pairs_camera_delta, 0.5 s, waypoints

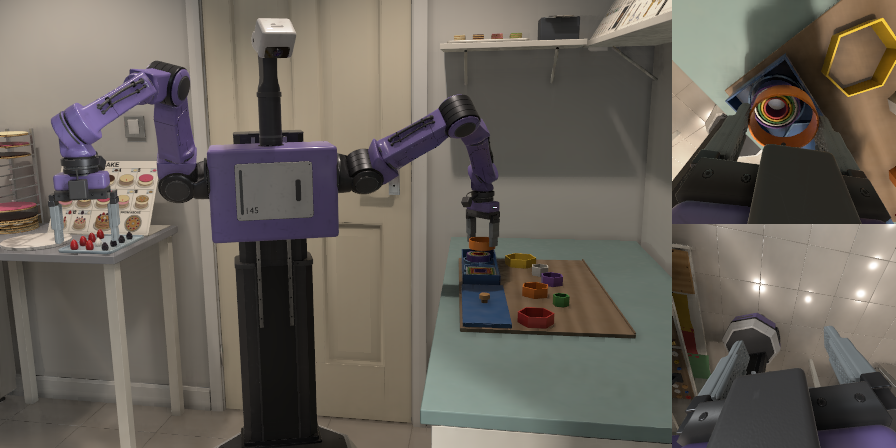R -486 22 1334, 2 98 20, -99 5 -14, 94. L 447 49 2086, 3 98 20, 58 15 -81, 79. Camera 1344, -2 -98 -20

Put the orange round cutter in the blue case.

R: position x=+0 y=+0 z=+0 | L: position x=-10 y=+7 z=+7 rotation rx=+0.0 ry=-0.5 rz=+0.3 grip=-9
